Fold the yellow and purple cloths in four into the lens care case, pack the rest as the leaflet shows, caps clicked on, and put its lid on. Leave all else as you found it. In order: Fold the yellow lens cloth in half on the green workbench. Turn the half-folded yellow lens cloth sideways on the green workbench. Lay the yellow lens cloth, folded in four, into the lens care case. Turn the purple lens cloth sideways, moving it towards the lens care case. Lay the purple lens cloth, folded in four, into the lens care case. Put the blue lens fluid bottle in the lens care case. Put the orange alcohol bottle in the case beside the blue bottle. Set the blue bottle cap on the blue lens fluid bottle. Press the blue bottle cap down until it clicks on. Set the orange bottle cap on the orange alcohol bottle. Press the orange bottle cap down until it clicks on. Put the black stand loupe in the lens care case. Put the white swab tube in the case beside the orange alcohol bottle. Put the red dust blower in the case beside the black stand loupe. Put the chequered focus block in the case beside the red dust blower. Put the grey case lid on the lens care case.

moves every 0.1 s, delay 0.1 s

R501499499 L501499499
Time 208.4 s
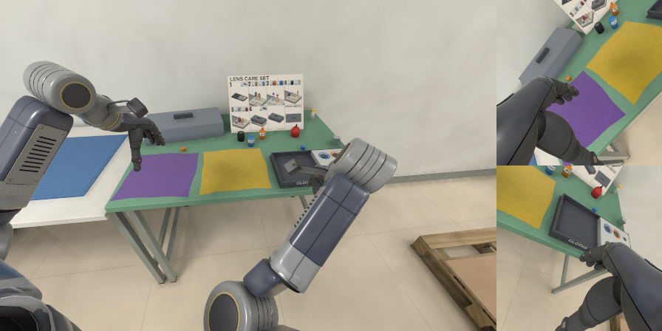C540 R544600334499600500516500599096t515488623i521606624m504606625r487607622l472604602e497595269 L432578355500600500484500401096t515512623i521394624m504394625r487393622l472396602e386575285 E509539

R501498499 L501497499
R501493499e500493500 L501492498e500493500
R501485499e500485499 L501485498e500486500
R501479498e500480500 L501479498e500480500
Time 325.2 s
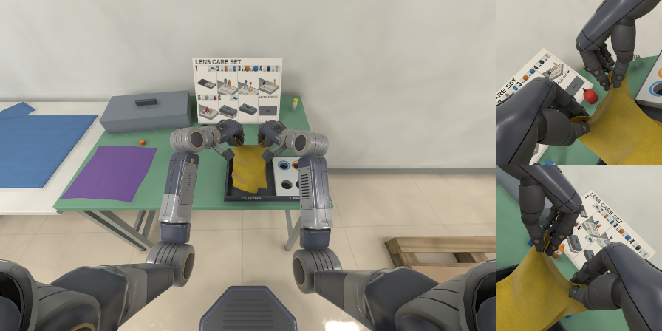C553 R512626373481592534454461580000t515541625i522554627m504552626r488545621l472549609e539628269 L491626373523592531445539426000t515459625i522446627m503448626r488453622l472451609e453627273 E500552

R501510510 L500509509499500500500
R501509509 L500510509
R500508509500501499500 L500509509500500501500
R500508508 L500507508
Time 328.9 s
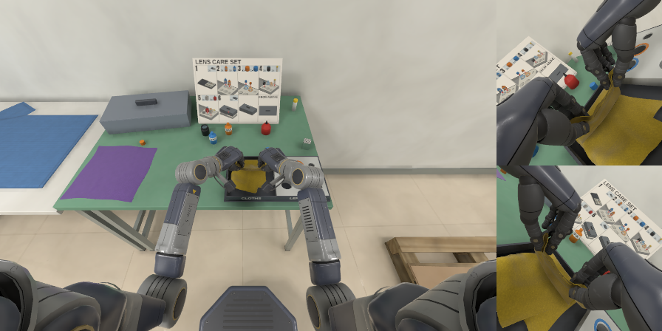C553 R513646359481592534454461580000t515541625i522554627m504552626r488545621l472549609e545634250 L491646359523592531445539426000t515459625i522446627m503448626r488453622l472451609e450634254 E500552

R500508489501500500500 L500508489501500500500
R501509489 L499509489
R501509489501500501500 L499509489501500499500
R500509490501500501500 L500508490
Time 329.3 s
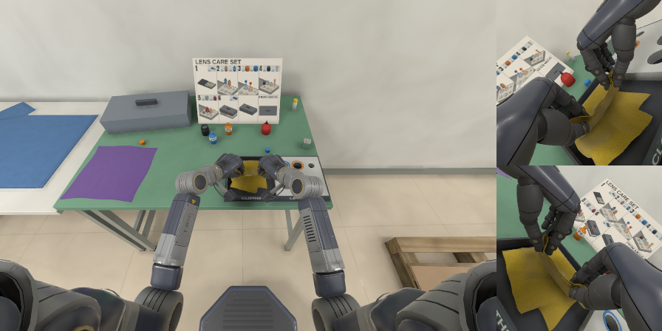C553 R513650355480592534455460580000t515541625i522554627m504552626r488545621l472549609e548635244 L491650355523592532446540426000t515459625i522446627m503448626r488453622l472451609e448634248 E500552

R500508490501500501500 L500508491501500499500
R501507491 L499508492
R500506493501500500500 L499507492
R500505495 L500504494
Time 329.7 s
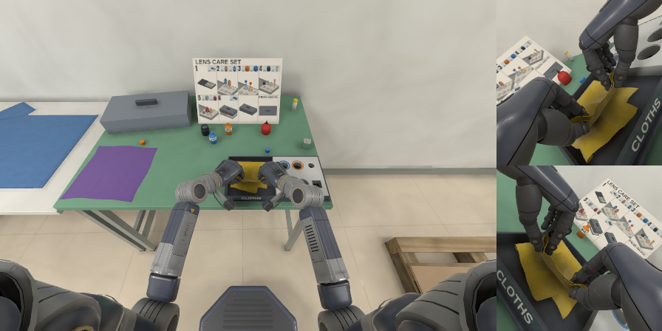C553 R513654351479591536455459579000t515541625i522554627m504552626r488545621l472549609e550635239 L491654351525591533446542427000t515459625i522446627m503448626r488453622l472451609e447635243 E500552

L500502497
L500500499501500500500
hold
hold
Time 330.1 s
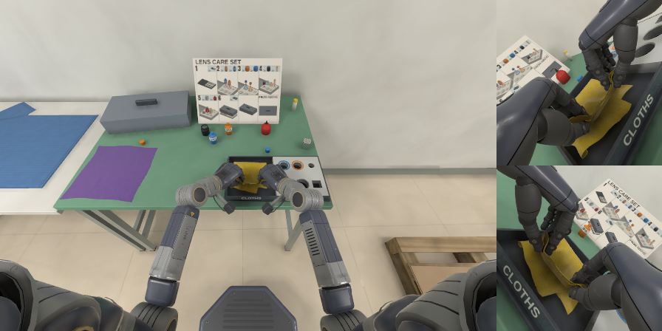C553 R513655350479591536455458579000t515541625i522554627m504552626r488545621l472549609e551635238 L491655350525591534446542427000t515459625i522446627m503448626r488453622l472451609e447635241 E500552

R500500498 L499500499
R500501498501500500500t501512496i499491497m500496498r500503500l500502500 L499501498t501488496i499509497m501503498r500498500l500498500
R500501498t500503498i499500499m500501499r500507500l500505500 L499501498500500499500t500497498i499501498m501499499r500493500l499494500
R500501498t500498499i500503500m500502499r500510501l500507500 L500501498t500502499i499498499m500497499r500493500l499491501
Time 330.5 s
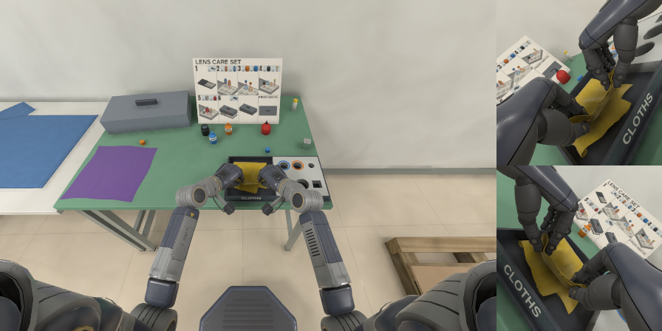C553 R513656350479591537455458579000t515541625i522554627m504553626r488548621l472551609e551635237 L491656350525590534447543427000t515459625i522445627m504447626r488451622l472449609e447635241 E500552

R500501498501500501500t500494499i500507499m500506499r500507500l500508500 L500501498501500500500t500506500i499496499m500494500r500491500l500490500
Rt500495500i500502498m500504500r500506500 Lt500505500i500497499m500496500r500495500l501495500
R500500498t499494500i500503499m500505500r500506500l500506500 Lt500505500i500496499m500496500r500495500l501496499
R500499497501499500500t500495501i500503500m500504501r500507500l500506500 L500499498t500504500i500497500m500497500r500496500l500496500
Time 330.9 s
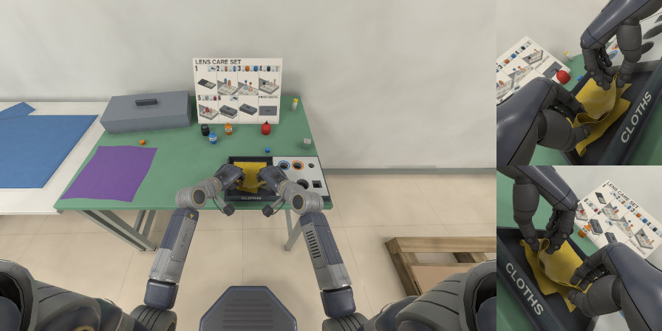C553 R513656349478590538456457578007t515536624i521558625m504558625r488557621l472559609e552635236 L491656350526590535447543427008t515464624i521442625m504442625r488442622l473440609e446635240 E500552

Rt500495500i500505500m500505500r500507500l500506500 Lt500505500i500495500m500495500r500494500l500494500
R500499498500500500500t500496500m500504500l500505500 L500499498t500504500m500495500r500495500
R500498498t500494500i500506500m500506500r500506500l500506500 L500499498t500506500i500494500m500494500r500494500l500494500
R499498498t500497500i500503500m500504500r500503500l500504500 L500498498t500504500i500496500m500496500l500496500
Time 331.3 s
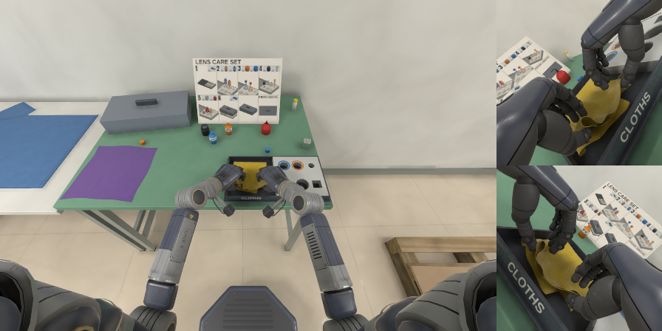C553 R513656349478590538455456578017t515531624i521563625m504562625r488563621l472565609e552635235 L490656349526590535447543427017t515469624i521437625m504437625r488436622l472435609e446635240 E500552

R499498498t500493500i500507500m500507500r500507500l500507500 L500497498t500507500i500493500m500494500r500493500l500493500
R500497498t500496500i500503500m500503500r500503500l500503500 L500497498t500504500i500496500m500496500r500496500l500496500
R500496497499500499500t500492500i500508500m500508500r500508500l500507500 L500496497499500500500t500508500i500493500m500493500r500493500l500493500
R500496497t500497500i500503500m500503500r500503500l500503500 L500496497t500504500i500497500m500496500r500497500l500497500
